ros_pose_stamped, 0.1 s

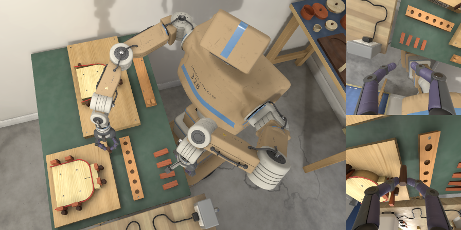R 553 -104 109, 19 28 -94, -84 54 0, 13, tips 0 -16 145, 0 14 146. L 361 192 333, 0 0 -100, 0 -100 0, 32, tips 0 24 146, 0 -24 147. Base. Camera 565 298 1327, -27 -27 -92, -80 59 6
right_pose: {position: {x: 0.5527, y: -0.1038, z: 0.1089}, orientation: {x: -0.473, y: 0.864, z: 0.081, w: 0.152}}
right_gripper: {position: 0.0128}
right_thumb: {thumb_x: 0.0000, thumb_y: -0.0157, thumb_z: 0.1452}
right_index: {index_x: 0.0000, index_y: 0.0137, index_z: 0.1457}
left_pose: {position: {x: 0.3608, y: 0.1916, z: 0.3326}, orientation: {x: 1.000, y: 0.000, z: -0.001, w: 0.000}}
left_gripper: {position: 0.0316}
left_thumb: {thumb_x: 0.0000, thumb_y: 0.0245, thumb_z: 0.1461}
left_index: {index_x: 0.0000, index_y: -0.0238, index_z: 0.1465}
base: {forward: 0.0000, left: 0.0000, turn_left: 0.000}

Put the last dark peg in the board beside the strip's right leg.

right_pose: {position: {x: 0.5371, y: -0.1450, z: 0.1194}, orientation: {x: -0.474, y: 0.864, z: 0.074, w: 0.155}}
right_gripper: {position: 0.0001}
right_thumb: {thumb_x: 0.0000, thumb_y: 0.0020, thumb_z: 0.1370}
right_index: {index_x: 0.0000, index_y: -0.0123, index_z: 0.1327}
left_gripper: {position: 0.0323}
left_thumb: {thumb_x: 0.0000, thumb_y: 0.0252, thumb_z: 0.1466}
left_index: {index_x: 0.0000, index_y: -0.0241, index_z: 0.1470}
base: {forward: 0.0000, left: 0.0001, turn_left: 0.000}
